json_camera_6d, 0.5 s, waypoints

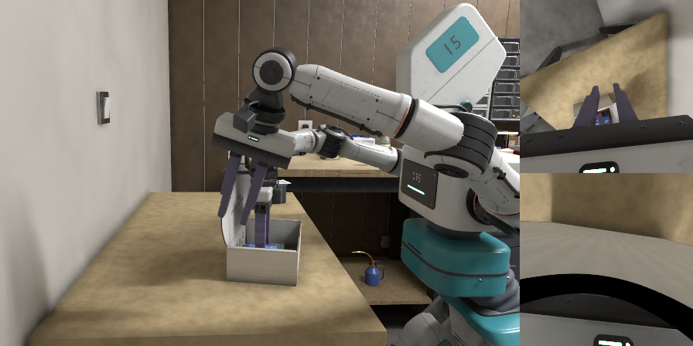R 6 190 1018, -2 98 18, 14 -18 97, 67. L -45 70 718, -26 87 41, -94 -32 8, 30. Base. Camera 404, 2 -98 -18
{"right": {"position": [0.006, 0.190, 1.018], "rotation": [-0.990, -0.043, 0.132, 0.137, -0.180, 0.974], "gripper": 0.067}, "left": {"position": [-0.045, 0.070, 0.718], "rotation": [-0.202, 0.365, -0.909, -0.944, -0.321, 0.080], "gripper": 0.030}, "base": [0.000, 0.000, 0.000]}

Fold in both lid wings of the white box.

{"right": {"position": [0.012, 0.149, 1.010], "rotation": [-0.990, -0.043, 0.132, 0.138, -0.180, 0.974], "gripper": 0.067}, "left": {"position": [-0.045, 0.070, 0.718], "rotation": [-0.202, 0.365, -0.909, -0.943, -0.321, 0.080], "gripper": 0.030}, "base": [0.000, 0.000, 0.000]}
